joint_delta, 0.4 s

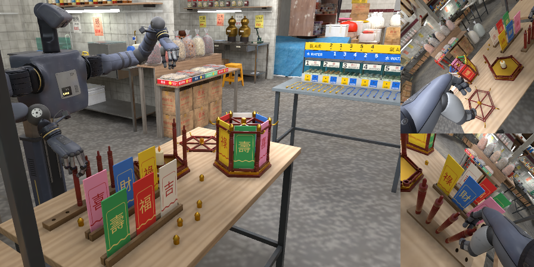R joints 92 90 -105 129 53 -53 51, 442 -362 152, 0 0 -100, 100 0 0, 26, tips 16 27 124, 24 68 126, 6 68 125, -10 40 65, -21 39 58. L joints 92 77 -54 110 101 -89 7, 448 337 413, 0 0 -100, -87 50 0, 40, tips 15 -19 125, 24 -75 126, 6 -74 125, -10 -40 66, -22 -39 59. Torso joints 728. Base. Camera 1222 -1136 652, -36 87 -34, 93 38 -1

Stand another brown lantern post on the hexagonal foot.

R452482471482422549553495t500502499i500497499m500498500r500500500l500500500 Lt500500500i500500500m500500500r500500499l500500500 B500500500
